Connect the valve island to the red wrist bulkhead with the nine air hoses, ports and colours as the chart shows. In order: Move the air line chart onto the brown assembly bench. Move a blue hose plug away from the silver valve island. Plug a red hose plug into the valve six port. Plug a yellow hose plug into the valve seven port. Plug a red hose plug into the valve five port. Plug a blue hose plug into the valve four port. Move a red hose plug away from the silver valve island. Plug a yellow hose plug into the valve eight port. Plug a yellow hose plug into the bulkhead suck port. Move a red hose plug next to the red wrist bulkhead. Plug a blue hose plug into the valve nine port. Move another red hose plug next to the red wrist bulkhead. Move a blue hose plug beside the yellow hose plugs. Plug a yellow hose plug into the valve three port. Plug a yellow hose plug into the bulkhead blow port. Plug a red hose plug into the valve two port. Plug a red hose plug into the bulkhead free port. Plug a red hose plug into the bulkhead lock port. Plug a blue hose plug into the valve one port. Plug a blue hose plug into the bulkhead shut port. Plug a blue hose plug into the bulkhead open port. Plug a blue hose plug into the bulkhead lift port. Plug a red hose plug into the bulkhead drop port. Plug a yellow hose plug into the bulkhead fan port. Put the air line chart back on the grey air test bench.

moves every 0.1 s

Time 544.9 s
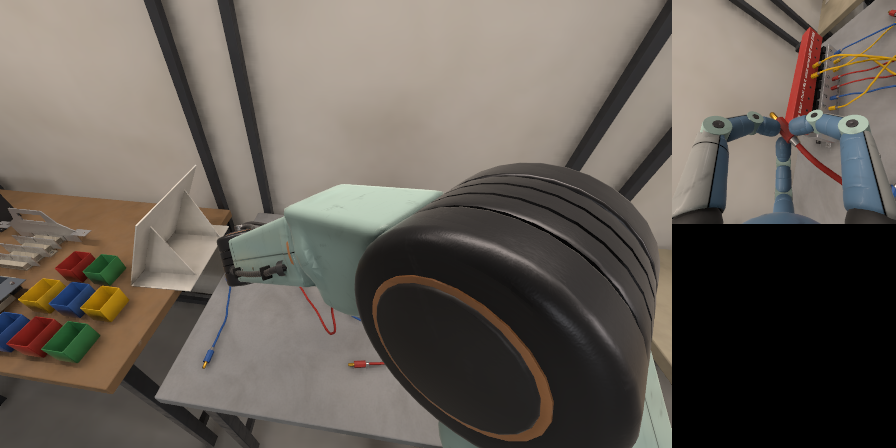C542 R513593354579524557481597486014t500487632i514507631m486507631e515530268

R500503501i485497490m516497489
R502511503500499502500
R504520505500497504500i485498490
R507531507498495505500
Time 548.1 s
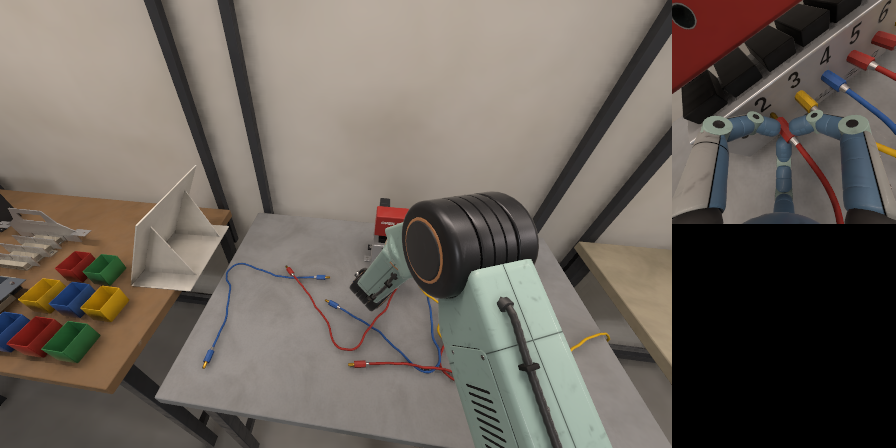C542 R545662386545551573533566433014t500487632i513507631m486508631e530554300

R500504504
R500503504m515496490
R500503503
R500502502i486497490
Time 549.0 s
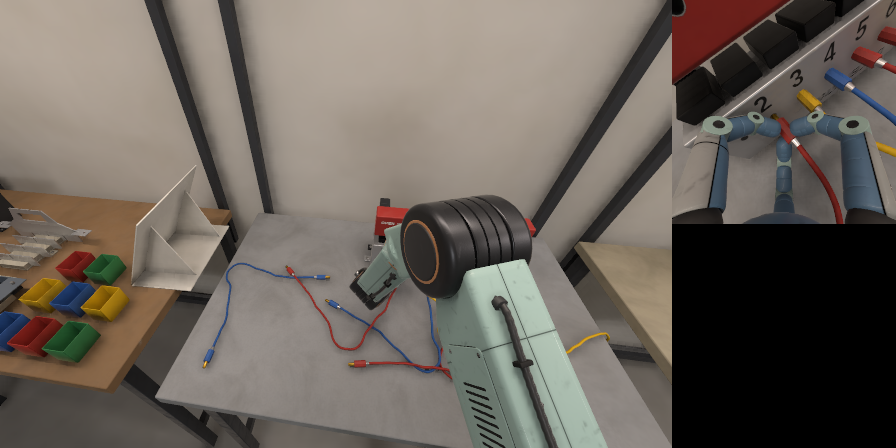C542 R545663388545551573533567433014t500487631i513508631m486508632e530556302

hold
hold
R501501505t500506497i479491483m523491480
R501501505501499500500t500508496i478490481m525490478
R501500505505497499500i478490480
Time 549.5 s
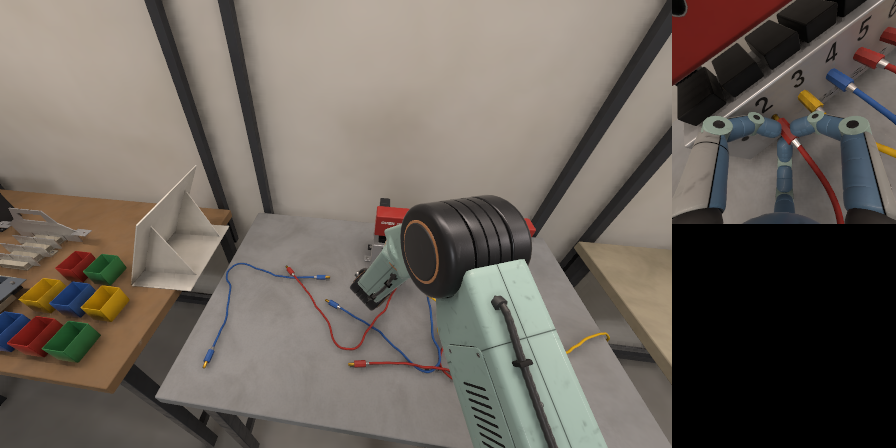C542 R545663388544550575534568435013t500488630i513509631m486509631e530556302

R500499504509495498500i477490480m525489478
R499499503510493498500m523490480
R499499503510493499500
R499499503507496500500t500505497i478491481m522491481
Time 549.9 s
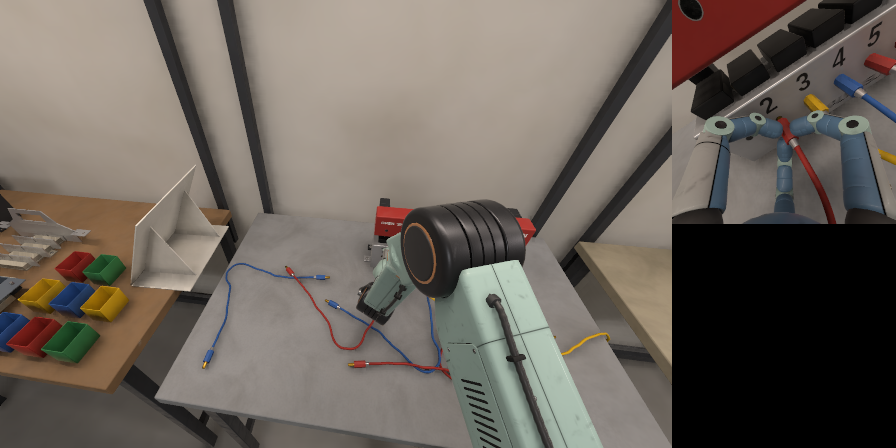C542 R545663389538538584541575448012t500490630i513508631m487509631e531559303

R500499505t500504498i479491482m521491482
R500499506i480492483m521492483
R500500506t500503499i480492484m520492484
R501500506t500502499
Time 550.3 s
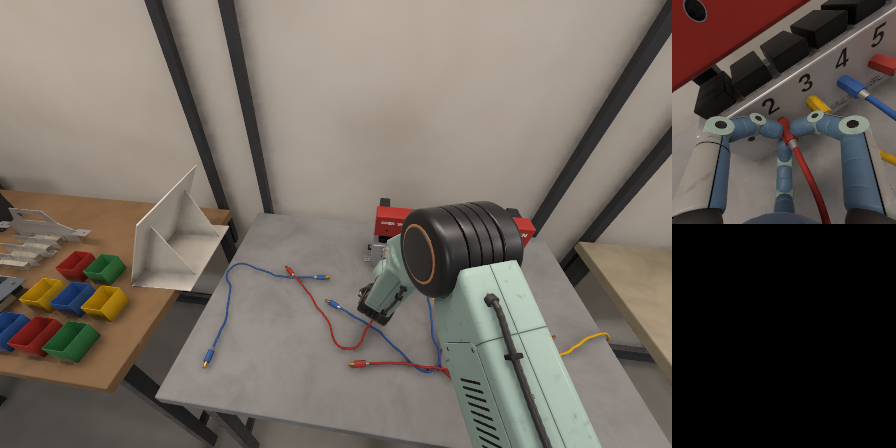C542 R545662390538537585541575449012t500490630i513508631m487508631e531560304

hold
hold
R500500504t500502500i484494489m516493489
R500499503t500501500i494498497m506498497
Rt500499500i501500500m499500500
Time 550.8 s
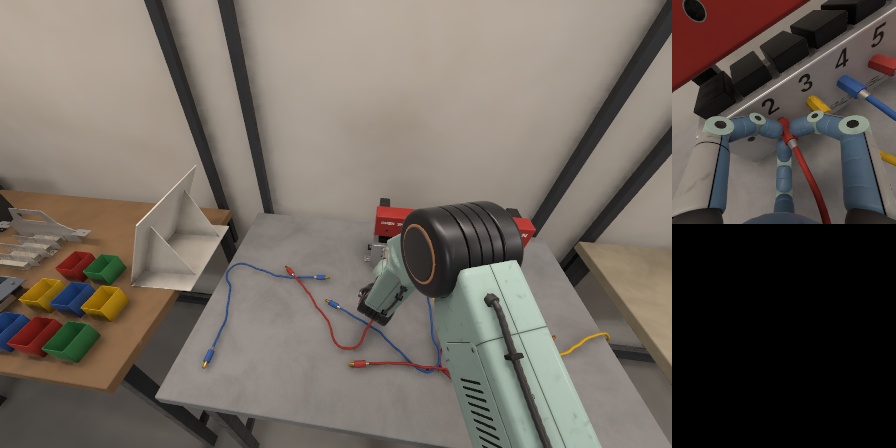C542 R545662389538537585541575449012t500489630i513508631m487508631e531560304

R501499503t500497500i503502500m498502500
Rt500494500i504502500m496503500
Rt500490501i507504501m494504501
Rt500491502i504502502m493504502
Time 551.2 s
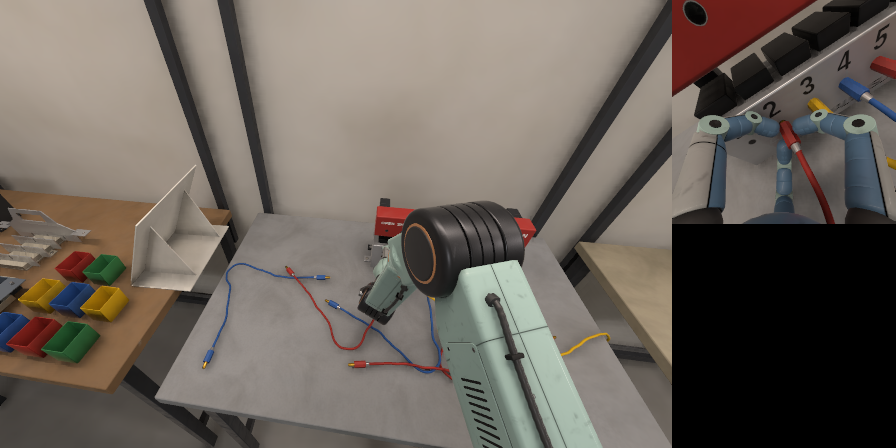C542 R545662390538537585541576449021t500484630i517510631m483511631e531560304

R500500501t500492503m496502502
Rt500493503m500500501
Rt500493503
Rt500493503
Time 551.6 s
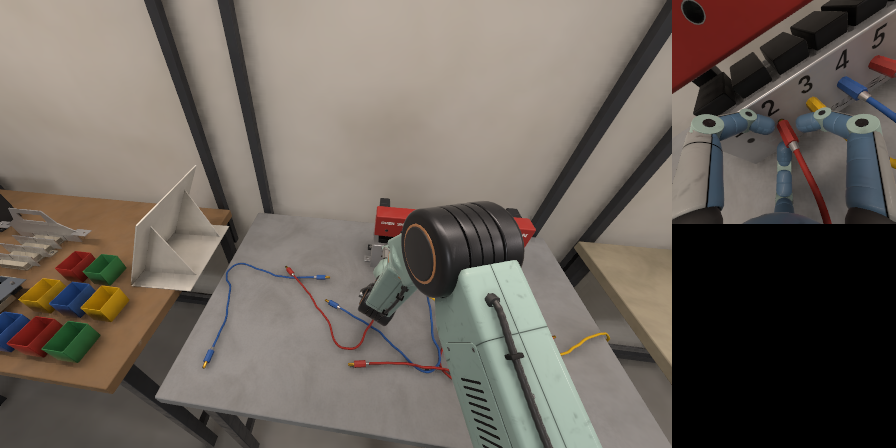C542 R545662390538536585541576449029t500480631i520511633m479512633e531560304

Rt500492504
R500500501t500501503i496498500m504497500
R500503493t500503502
R500507486t500505500i496497500m504497500
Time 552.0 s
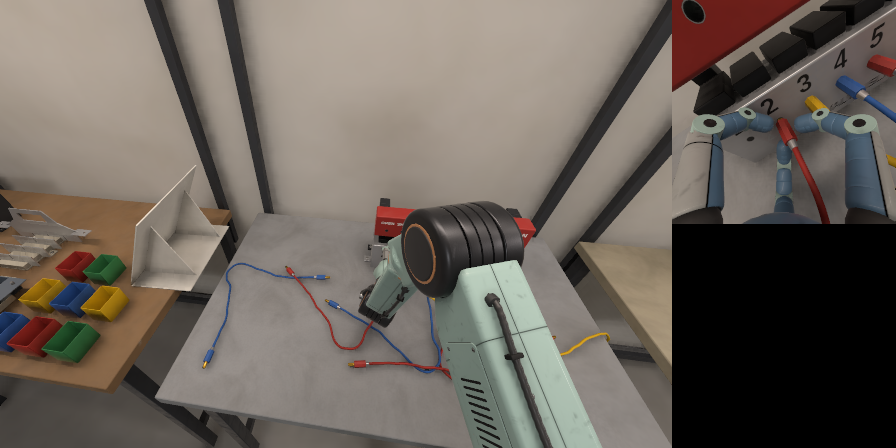C542 R545663388538536585541576450025t500479633i517510633m483510633e531560304

R500506488t500505499i496497500m504497500
Rt500504499i496498500m504498500
Rt500499499i495498500m504498500
Rt500499499i495498500m504498500
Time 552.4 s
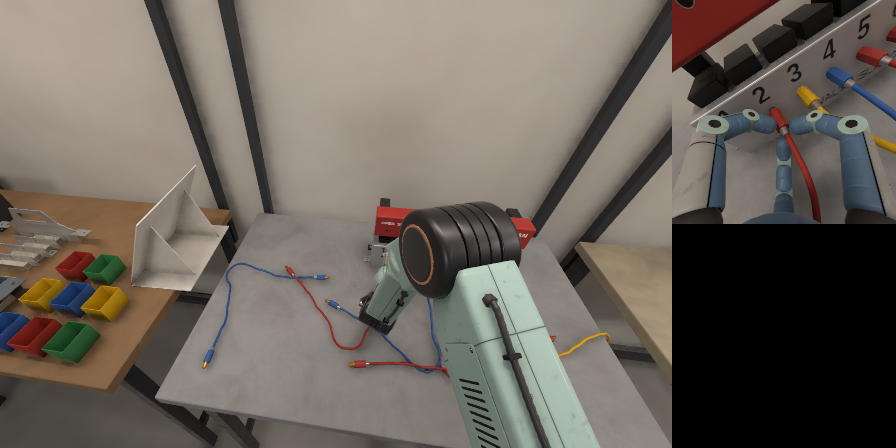C542 R545664385538536585541576449017t500482633i514507633m486508633e530560304

R500499502i495498500m504498500
R499496504i495498500m504497500
R499497507i501500500m504497500
R501499511t500504498i496496496m505497496
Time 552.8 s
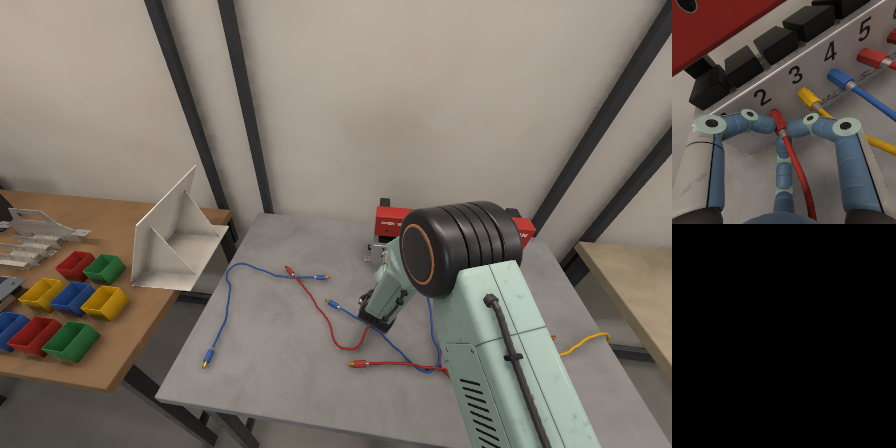C542 R545664386538537585541576449012t500481632i509507633m490506633e530560304

R502501513i496496497
R503501513
R501501512m504496498
R499500511
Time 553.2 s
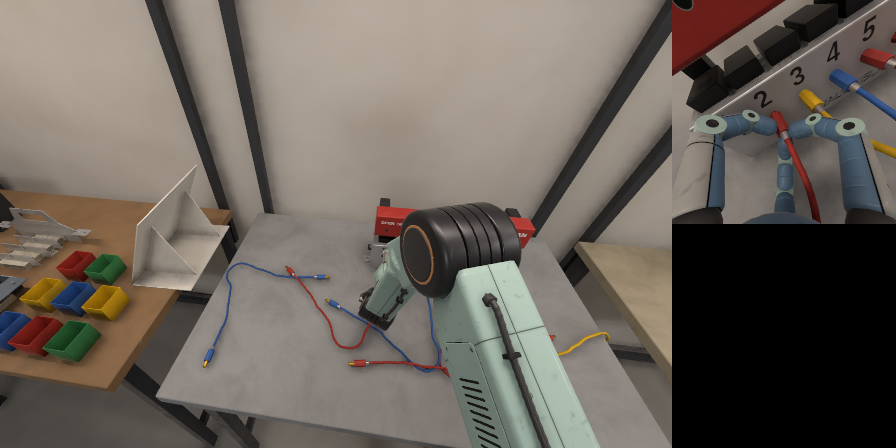C542 R545664388538537585541576449012t500483631i510509631m490507631e531561305

R498499511
R497497509
R498496509
R499495509
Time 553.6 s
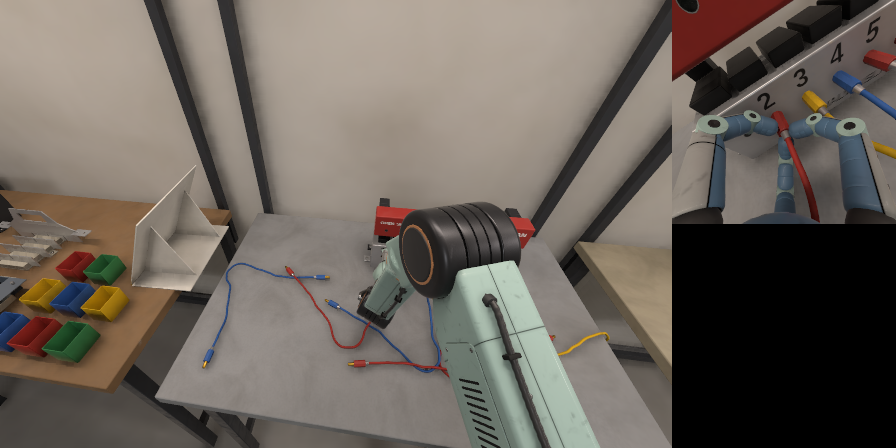C542 R544663388538537585541575449012t500484631i510509631m490508631e530560305

R501496508
R502497508
R503500508
R503501508
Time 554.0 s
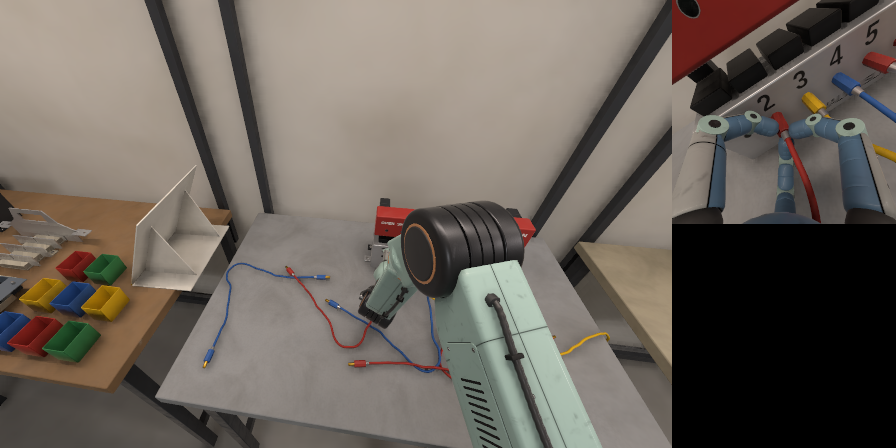C542 R545663388538537585541575449012t500484631i509509631m490509632e531560305

R501501508
R499500508
R498500504
R498500501
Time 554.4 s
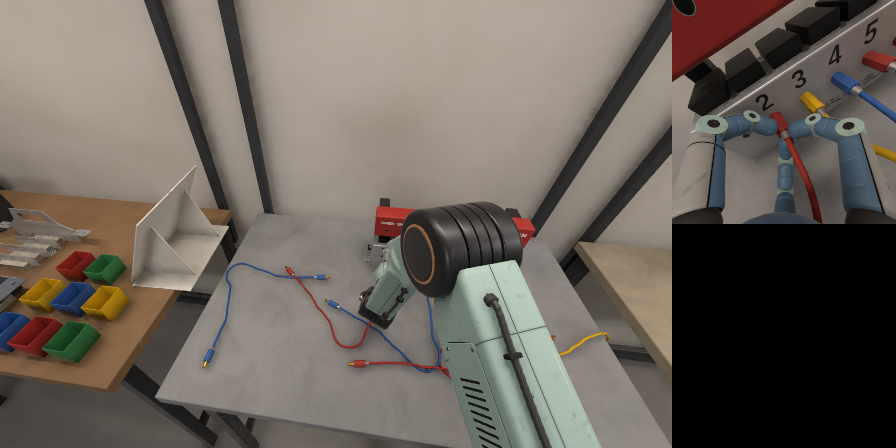C542 R545663388538537585541575449012t500484631i510508632m490508632e531560305

R498500499
R498500497
Ri494496496
Rt500503498i493496495m505497496
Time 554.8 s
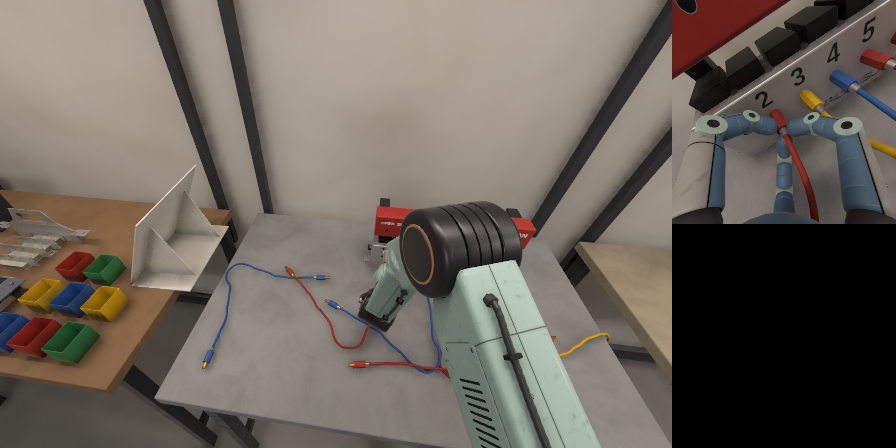C542 R545664387538537585541576449011t500483632i510507633m491506632e530560304

hold
Rt500504498i492495494m506497496
Rt500505498i491495493m507496495
Rt500505497i490494492m508496494
Rt500504498i492495495m506497496
R500501499t500501499i497498498m502499498
R501503499t500499500i501500500m499500500
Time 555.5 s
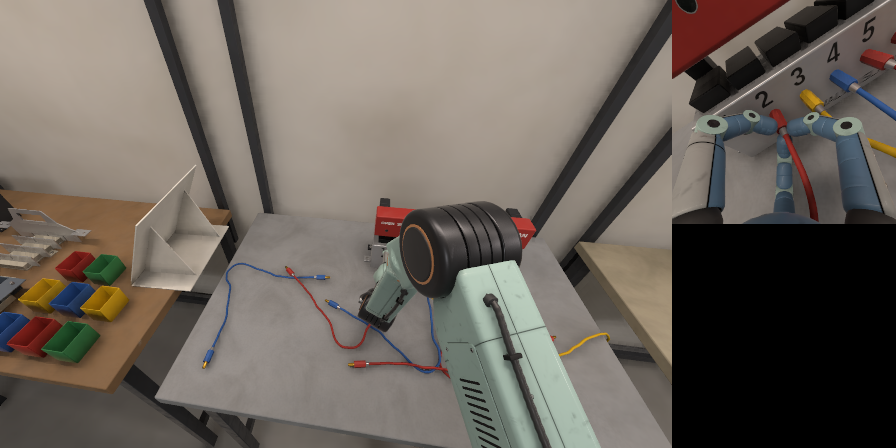C542 R545664387538536585541576449011t500483632i510507633m491506633e531560304

Rt500496500i503502500m497502500
Rt500495500i505503500m495503500
Rt500491501i510505499m490505500
R500500499t500497500
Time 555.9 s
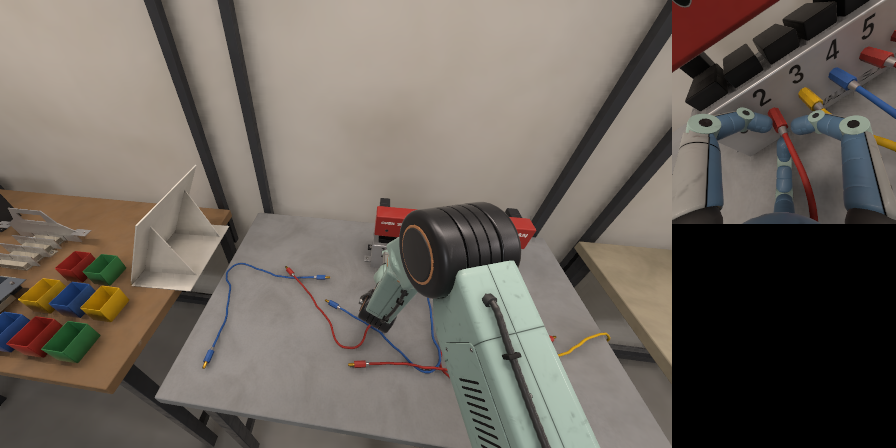C542 R545664386538537585541576449021t500477632i514509633m486509632e531560304

R500500498t500500501
R500500497i505503500
R500500497i504503501
R500500497i504503501
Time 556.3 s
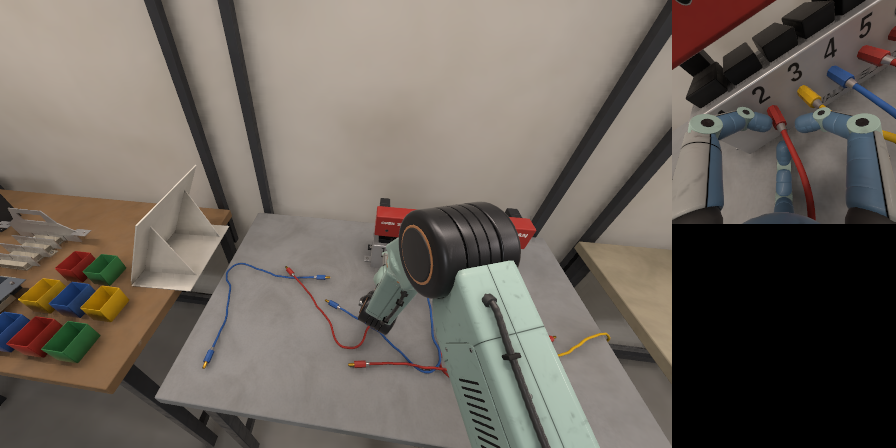C542 R545665385538537585541576449029t500477633i520510631m480511632e530560304

Ri504503502
Ri503503502
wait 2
Rt500505500i497499501m504498500
R500499500i496499500
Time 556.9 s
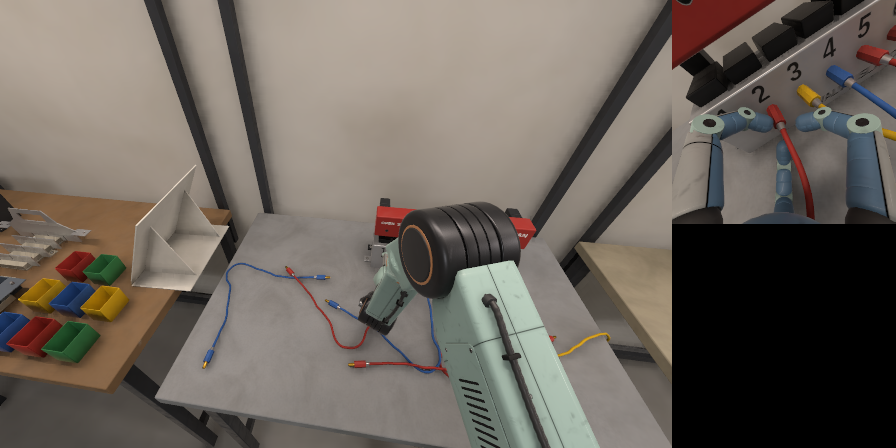C542 R545665385538537585541575449027t500480633i520510633m481511632e530560304

Rt500505500i496498500m504498500
Rt500499500i495498500m504498500
R500501501i496498500m504498500
Ri496498500m504497500
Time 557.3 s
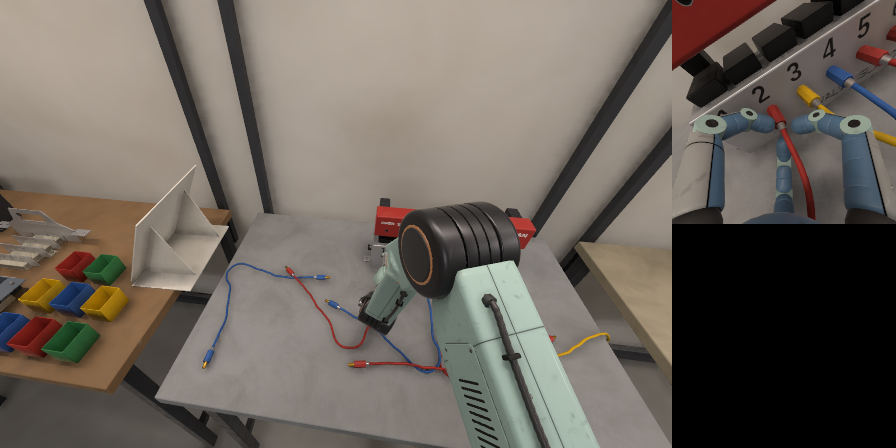C542 R545665385538537585541576449019t500480633i515508633m486508633e530560304

R500498502i496497500m504497500
R500496504i496497500m504497500
R500497507i496497500m504498500
R501500509i495498500m505498500
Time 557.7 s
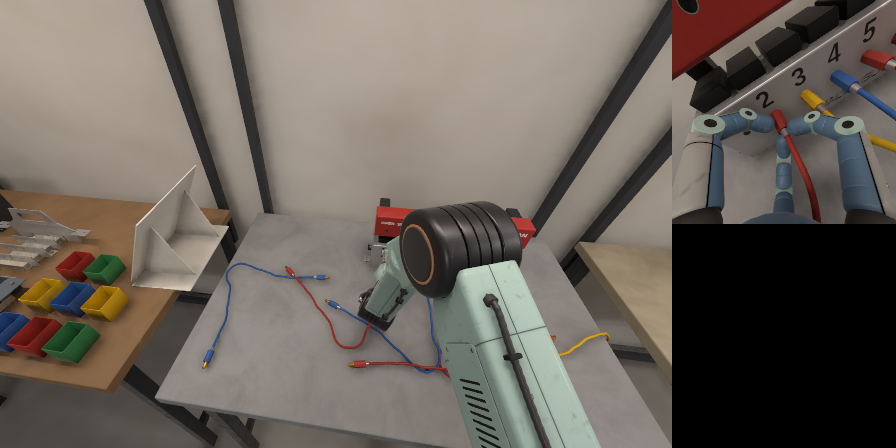C542 R545664387538537585541576449014t500479633i511506633m490506633e531560304

R503502509t500503498i497498498m503499498
R504503511t500505498i495497497m505497497
R501503511
R498501510
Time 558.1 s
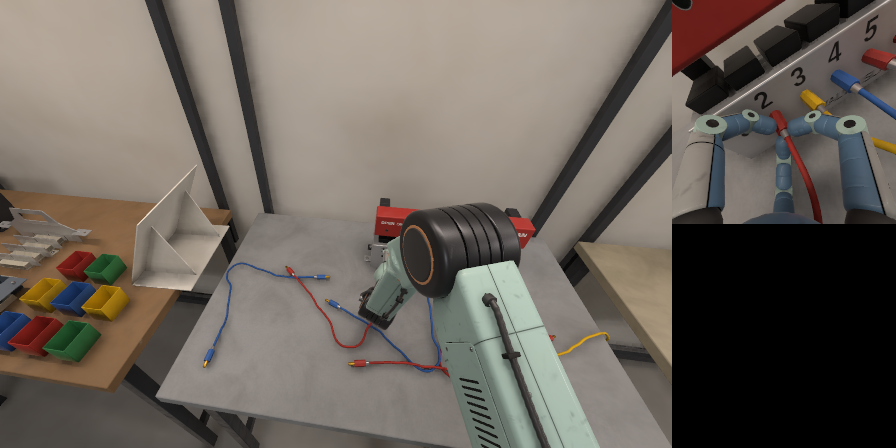C542 R545664388538537585541576449013t500482632i512506631m490506631e531561305

R497499510
R496497510
R498495510
R500494510
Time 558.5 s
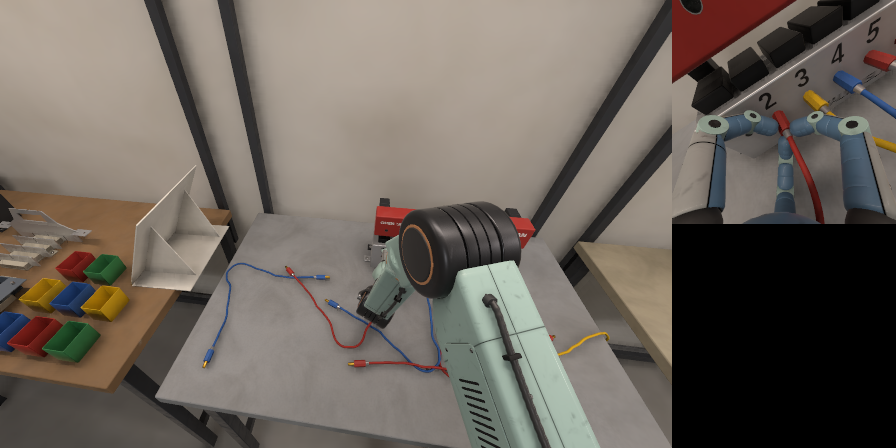C542 R544663388538537585541575449013t500484631i513509631m491508632e530560305

R502496509m504495498
R504498509
R505500509
R505502509
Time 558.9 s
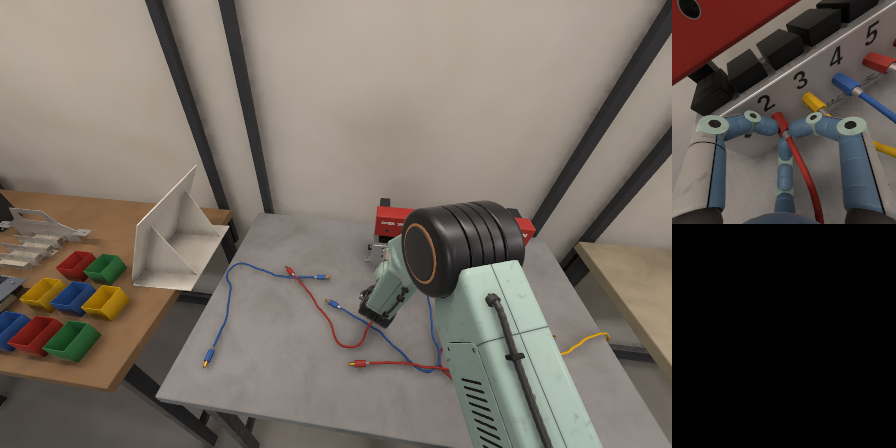C542 R545663388538537585541575449013t500484631i511508631m489508631e531559305

R502502509
R499500509
R498500505
R499500501
